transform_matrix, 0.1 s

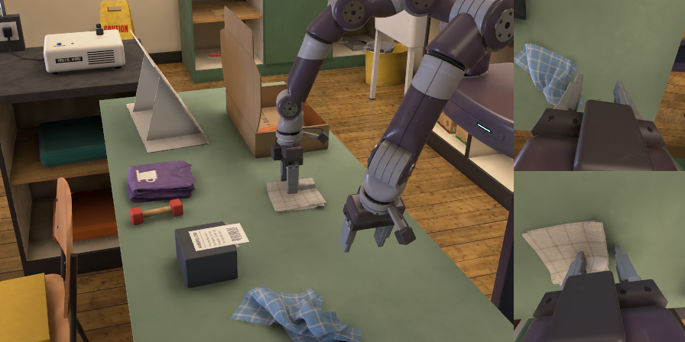R 487 -248 14, 0 4 -100, -4 -100 -4, 53. L 488 225 142, 0 -37 -93, -100 0 0, 59. Base. Camera 924 1137 815, -22 -86 -47, -97 25 -1
right matrix: 0.999 -0.043 0.002 0.487 -0.043 -0.998 0.043 -0.248 0.000 -0.044 -0.999 0.014; gripper: 0.053
left matrix: -0.002 -1.000 0.002 0.488 -0.927 0.001 -0.374 0.225 0.374 -0.002 -0.927 0.142; gripper: 0.059
base: 0.000 0.000 0.000

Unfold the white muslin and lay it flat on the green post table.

right matrix: 0.999 -0.042 0.005 0.487 -0.043 -0.998 0.052 -0.244 0.003 -0.052 -0.999 0.012; gripper: 0.050
left matrix: -0.002 -1.000 0.001 0.488 -0.927 0.001 -0.375 0.225 0.375 -0.002 -0.927 0.141
